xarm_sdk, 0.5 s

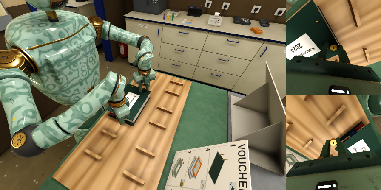R 475 -150 109, 0 0 -100, -87 50 0, 21. L 471 110 79, 0 1 -100, 68 73 1, 33. Base. Camera 702 -407 609, -29 63 -72, 90 43 2
right.set_servo_cartesian([475.1, -149.7, 108.9, 180.0, -0.3, -119.7])
right.set_gripper_position(161)
left.set_servo_cartesian([471.3, 109.7, 78.6, 179.7, -0.5, 137.2])
left.set_gripper_position(252)
base.move(0.0, 0.0, 0.0)

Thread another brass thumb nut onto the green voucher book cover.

right.set_servo_cartesian([475.1, -149.6, 108.9, 180.0, -0.3, -119.7])
right.set_gripper_position(110)
left.set_servo_cartesian([471.6, 109.7, 78.4, 179.6, -0.1, 200.9])
base.move(0.0, -0.1, 0.0)
